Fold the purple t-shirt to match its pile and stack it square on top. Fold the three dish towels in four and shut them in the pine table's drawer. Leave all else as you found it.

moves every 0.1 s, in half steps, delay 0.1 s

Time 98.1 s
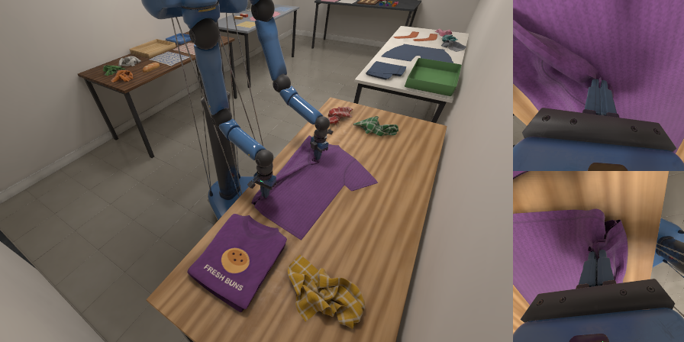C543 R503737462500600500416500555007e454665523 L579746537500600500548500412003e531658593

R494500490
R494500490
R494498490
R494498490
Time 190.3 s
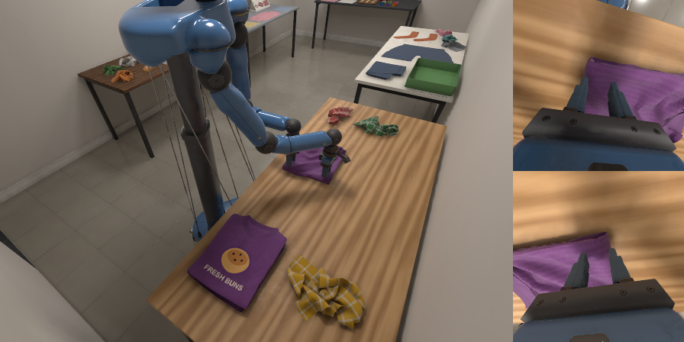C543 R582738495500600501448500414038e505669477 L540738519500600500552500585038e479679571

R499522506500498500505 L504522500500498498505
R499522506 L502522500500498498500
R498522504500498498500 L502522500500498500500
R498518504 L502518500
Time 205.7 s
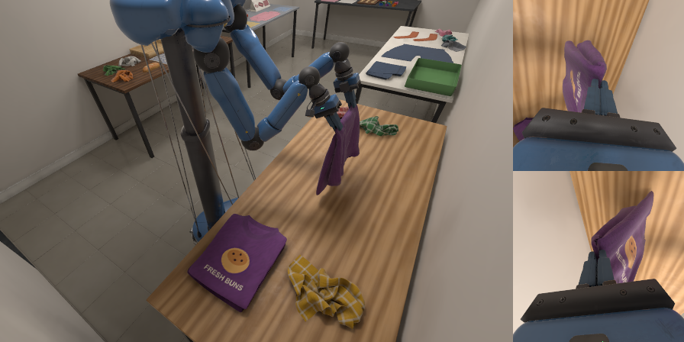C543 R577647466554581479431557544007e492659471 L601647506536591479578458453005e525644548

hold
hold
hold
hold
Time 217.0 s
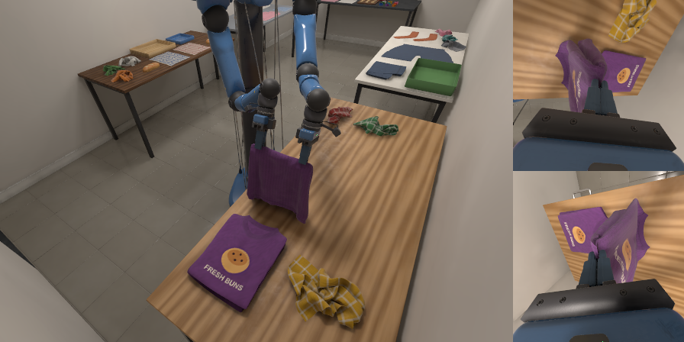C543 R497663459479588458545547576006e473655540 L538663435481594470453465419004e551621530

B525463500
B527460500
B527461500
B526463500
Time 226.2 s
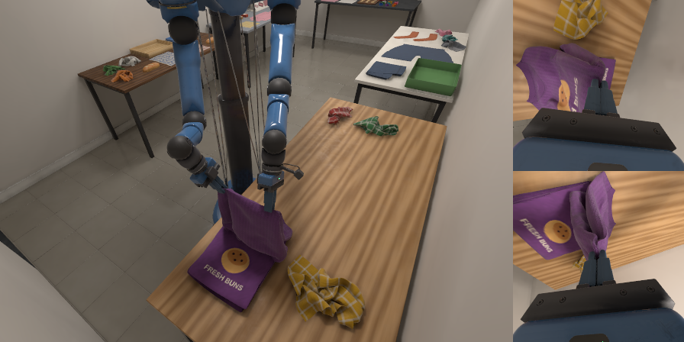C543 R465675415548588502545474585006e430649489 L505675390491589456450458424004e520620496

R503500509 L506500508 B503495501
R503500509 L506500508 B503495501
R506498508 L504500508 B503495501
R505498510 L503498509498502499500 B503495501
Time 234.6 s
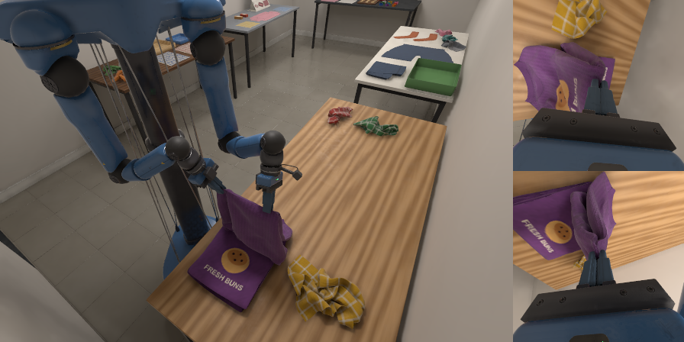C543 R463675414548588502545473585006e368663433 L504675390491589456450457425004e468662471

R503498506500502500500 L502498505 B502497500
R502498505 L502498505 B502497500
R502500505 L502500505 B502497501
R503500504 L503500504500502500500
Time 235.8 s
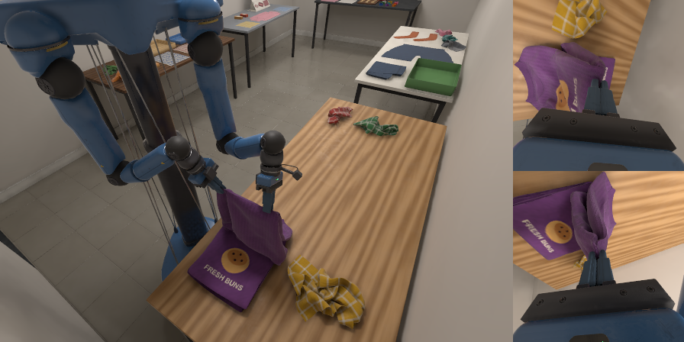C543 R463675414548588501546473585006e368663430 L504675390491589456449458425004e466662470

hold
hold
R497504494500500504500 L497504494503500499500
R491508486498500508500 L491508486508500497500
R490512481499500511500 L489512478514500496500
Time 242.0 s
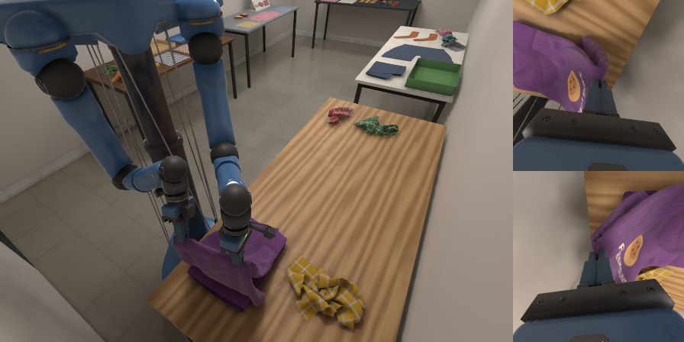C543 R437675364499590457539540583005e377662423 L481674345495599486463485408004e468644427

R495454488481494506500 L500454496489494503500
R494450486482494509500 L500452496486490504500
R496450482484492510500 L500450496482488504500
R495448479484492510500 L500448496482490504500
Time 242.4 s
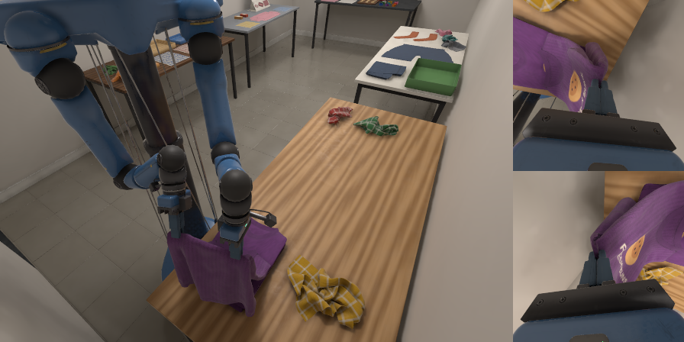C543 R436664361498583445533553578005e378661423 L480664344493597477469476408004e469644427

R493446478483494511500 L501446494484490505500
R494444477483492511500 L501444494481488506500
R495444475483492511500 L499444493481488506500
R496442473483494511500 L498442495482490504500
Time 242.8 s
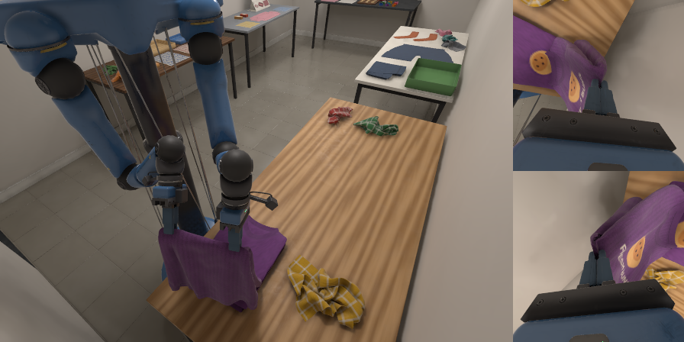C543 R434653356495575435523565573005e383660421 L481652343492593463478462410004e470644428

R495442475485494512500 L498442495484490505500
R495452479488494510500 L500454496486492504500
R497468485491496504500 L500468496490494502500
R499484493495498502500 L499484497
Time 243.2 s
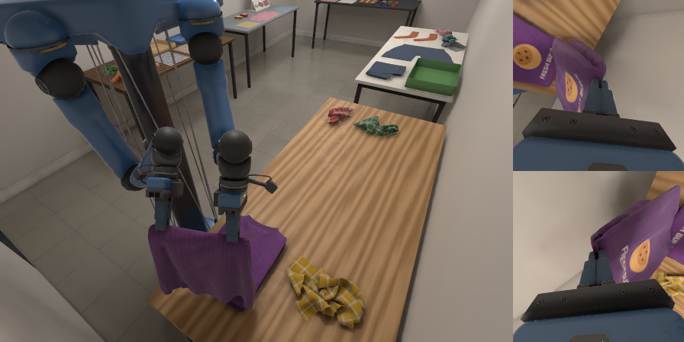C543 R433641350493568427514574566005e388658418 L481641342492587451486451414004e470644427

hold
L499498502
hold
hold
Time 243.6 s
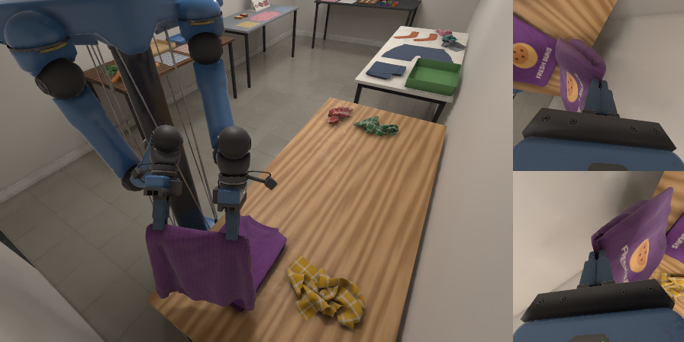C543 R433639349493566425513575565005e388658418 L480639342493586450487449415004e470643427

hold
L500500500
hold
hold
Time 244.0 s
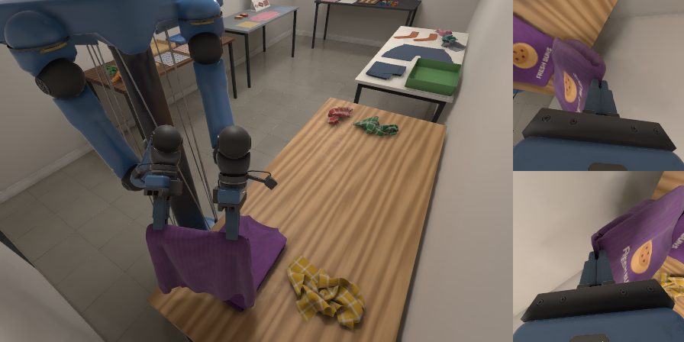C543 R433639349493566425513575565005e388658418 L481639342493586450487449415004e470643427

R500498500
hold
hold
hold
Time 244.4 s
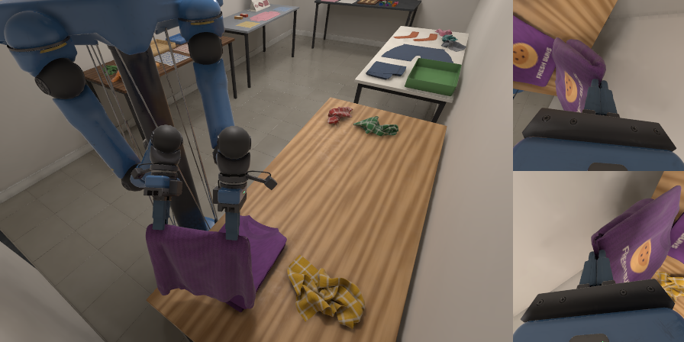C543 R434639349493566425513575565005e389658418 L481639342493586450487449415004e470643427

hold
hold
hold
hold
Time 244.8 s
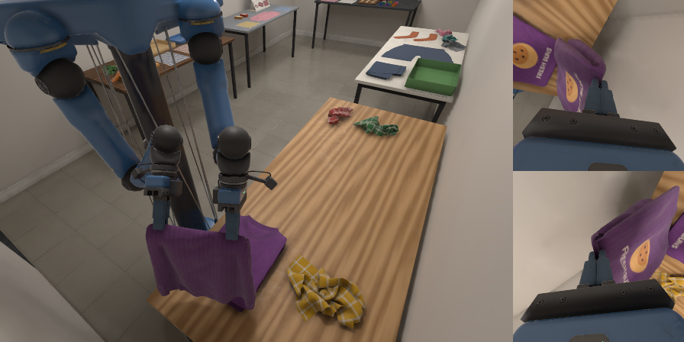C543 R434639349493566425513575565005e389658418 L481639342493586450487449415004e470643427

hold
hold
hold
hold
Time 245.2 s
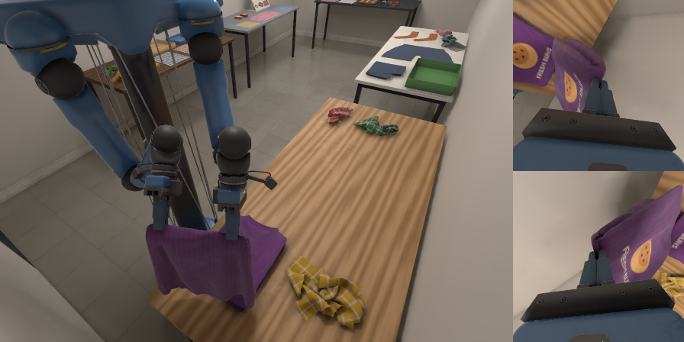C543 R434639349493566425513575565005e389658418 L481639342493586450487449415004e470643427

B499502500
B497505500
B495508500
B494510500
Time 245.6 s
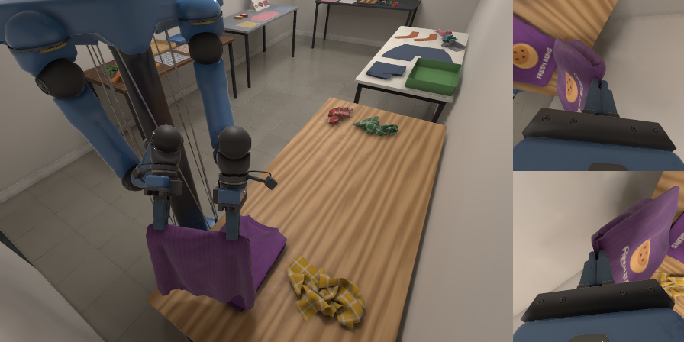C543 R434639350493566425513575565005e390658420 L481639342493586450487450415004e471643429

B493513500
B491515500
L501498503499500502500 B490517500
B489519500
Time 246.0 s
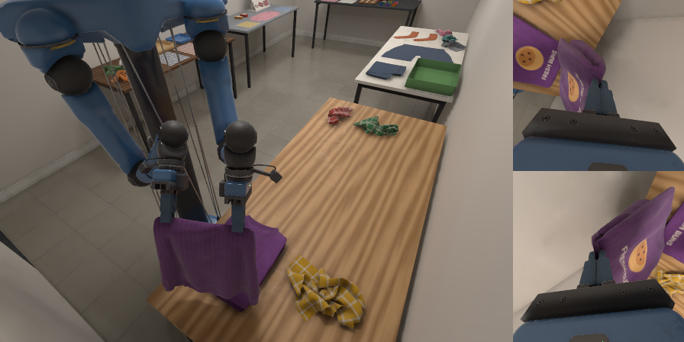C543 R437639356493566425513575565005e392658424 L484639348493586450487449415004e474643433

B488521499
B487523499
B485526500
B484528500
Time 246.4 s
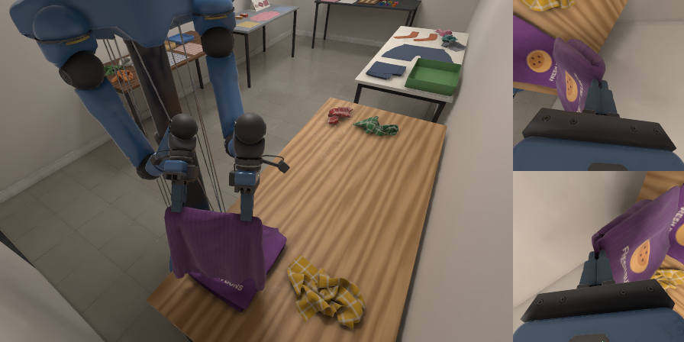C543 R443639364493566425513575565005e398658434 L490639357492586450487449415004e480643442

B483530500
B482531500
B480533500
B480535499
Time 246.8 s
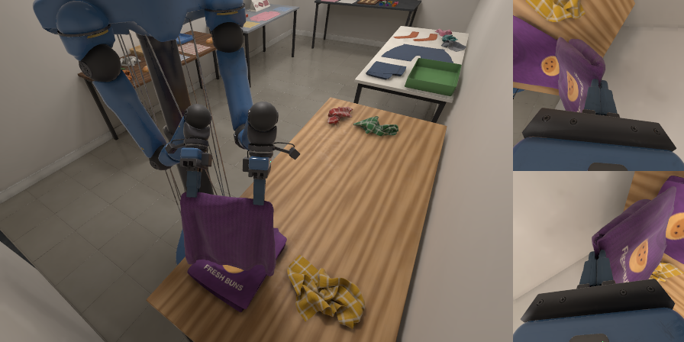C543 R451639378493566425513575565005e406658446 L498639370492586450487449415004e488643455

B479536499
B478538500
B477540500
B477541499
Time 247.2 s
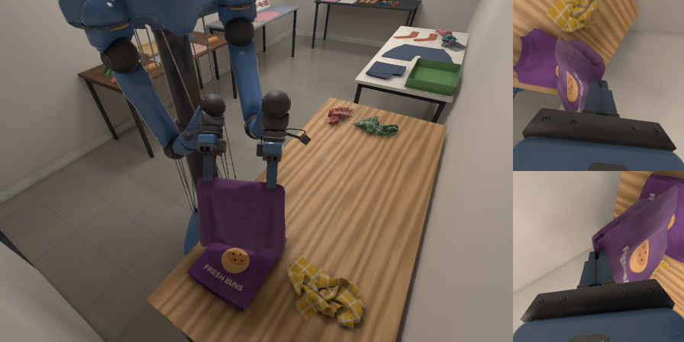C543 R461639393493566425513575565005e416658462 L508639386492586450487449415004e498643471

B476541499
B475543500
B474544500
B474545500
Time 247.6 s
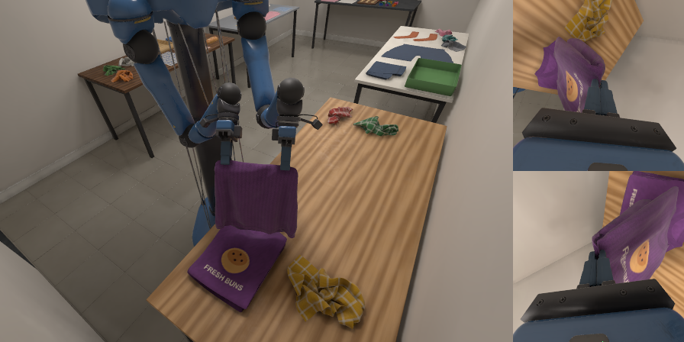C543 R474639414493566425513575565005e431658486 L521639406492586450487449415004e513643494

B474546499
B473546499
B473546500
B473547500
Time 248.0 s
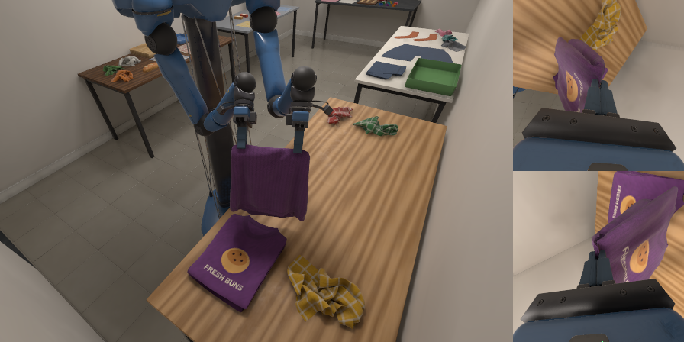C543 R487639434493566425514575565005e444658506 L534639426492586450486449415004e526643515

B473548499
B472548499
B472547500
B472547500
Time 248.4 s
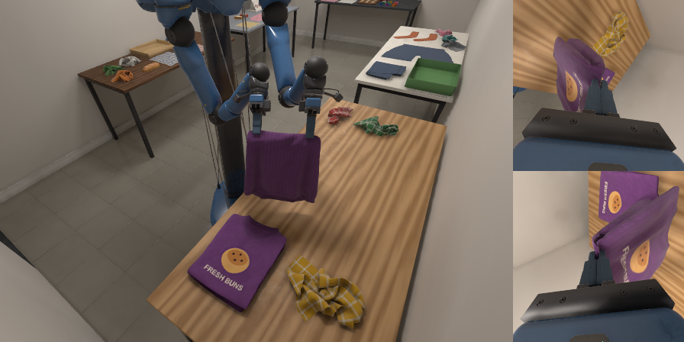C543 R498639452492566425514575565005e454658522 L545639444492586450486449415004e536643530

B473547499
B473547499
B473546500
B473546500
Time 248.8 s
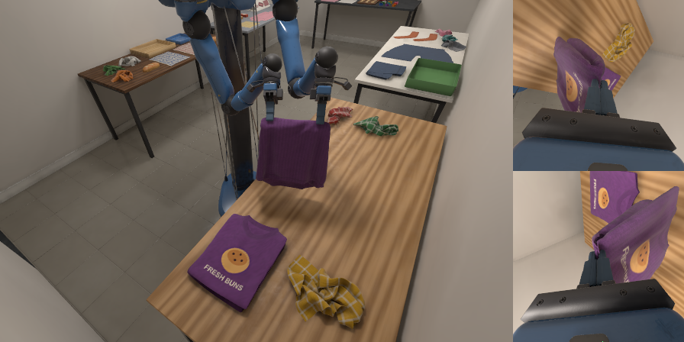C543 R511639473492566425514575565005e467658542 L558639465492586450486449415004e549643551

B474545500
B475544499
B475543499
B476542500
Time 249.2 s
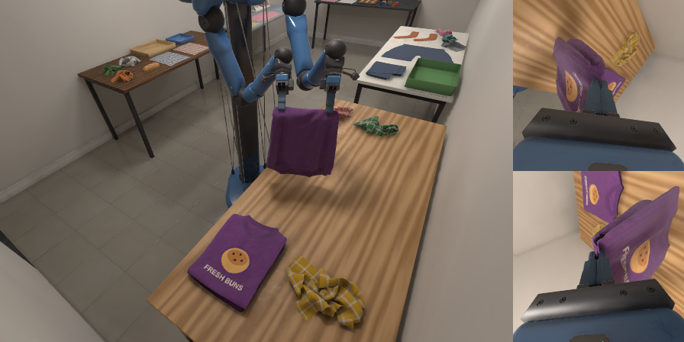C543 R524639493492566425514575565005e479658562 L570639485492586450486449415004e561643570

B476541500
B477540499
B478538499
B479537500
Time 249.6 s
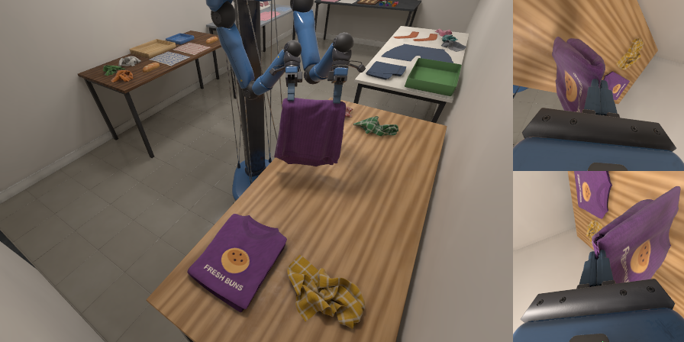C543 R535639511492566425514575565005e491658580 L582639503492586450486449415004e573643588

B480535500
B481533500
B482531500
B482530500
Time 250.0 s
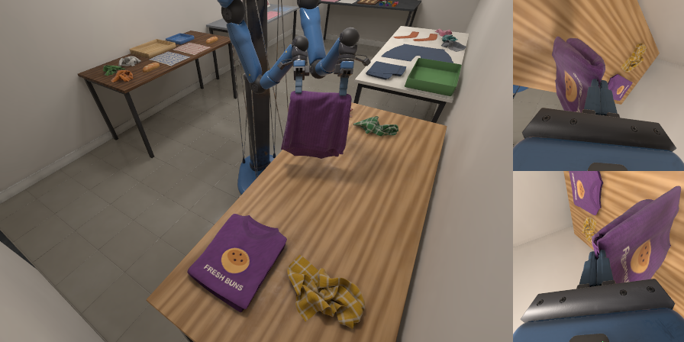C543 R545639526492566425514575565005e501658596 L592639518491586450486449415004e583643603

B484528499
B485526499
B486524500
B487521500
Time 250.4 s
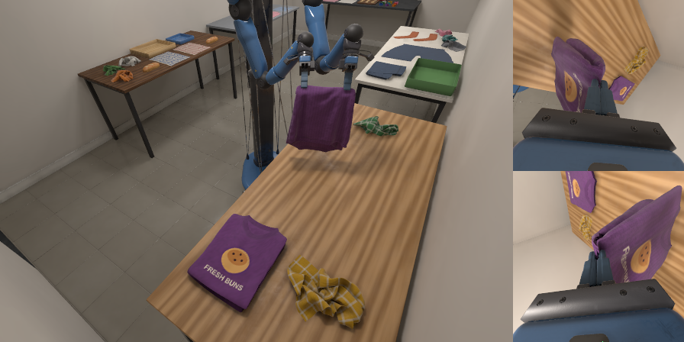C543 R553639540492566425514575565005e510658611 L600639532491586450486449415004e592643618

B489519500
B491517500
B492515500
B493512500
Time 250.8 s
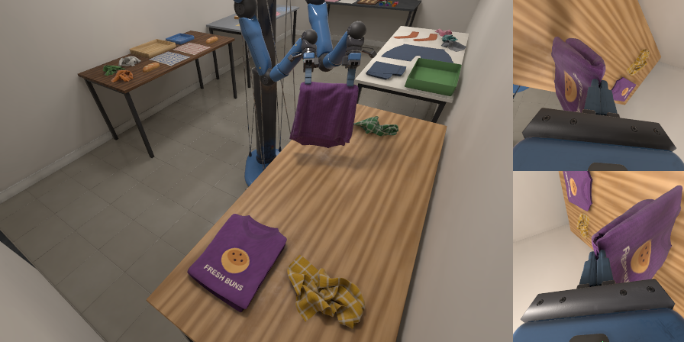C543 R558639547492566425514575565005e514658616 L605639539491586450486449415004e596643624

R498500499 B494510500
B495508500
B497506500
hold
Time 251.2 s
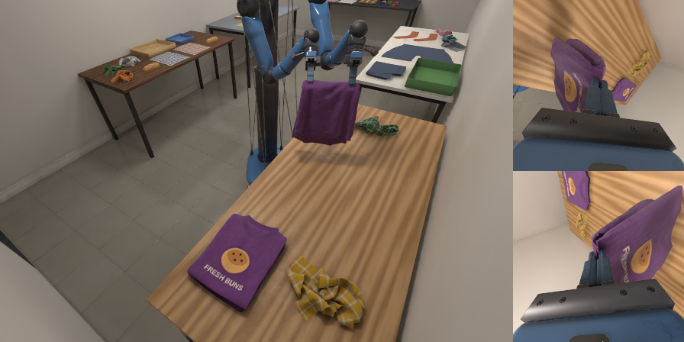C543 R561639552492566425514575565005e517658621 L608639543491586450486449415004e599643629

hold
hold
hold
hold
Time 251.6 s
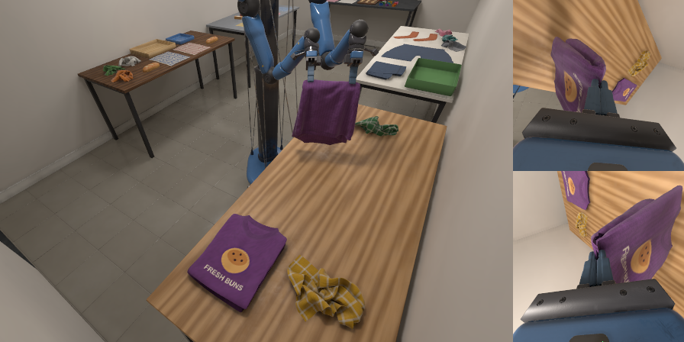C543 R561639552492566425514575565005e517658622 L608639544491586450486449415004e600643629

L501498503
hold
hold
hold
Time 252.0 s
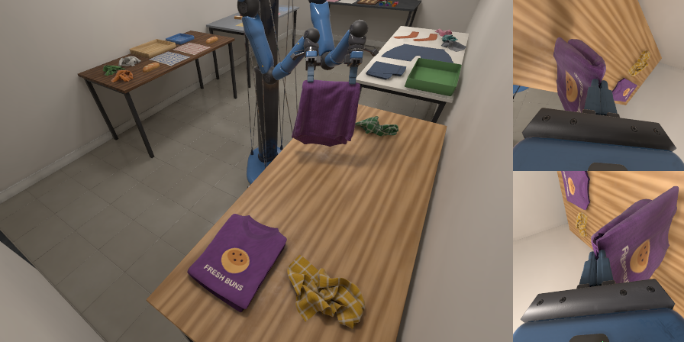C543 R561639552492566425514575565005e517658622 L608639544491586450486449415004e600643629

hold
hold
hold
hold
